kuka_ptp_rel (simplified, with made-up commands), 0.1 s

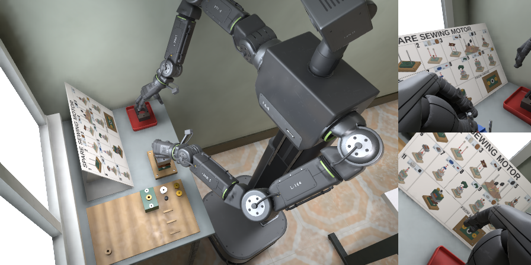R joints -12 96 -44 113 -6 -26 109, 348 -459 192, 0 0 -100, 98 -18 0, 81, tips 13 -11 103, 20 89 104, 5 89 106, -8 33 56, -18 33 51. L joints 45 -3 -90 72 23 -26 76, 396 -269 191, -25 -57 -78, -86 51 -10, 1, tips 12 -31 105, 21 -45 106, 5 -45 106, -9 -36 47, -18 -35 43. Torso joints 940. Base. Camera 661 303 1220, -34 -44 -83, -85 52 8

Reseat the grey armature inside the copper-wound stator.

R: SET_little({little_x -0.1, little_y 0.1, little_z -1.1})
L: PTP_REL {A1 -0.38, A2 -0.20, A3 -0.10, A4 -0.92, A5 -0.14, A6 0.74, A7 -0.21}
L: GRIP(0.0)
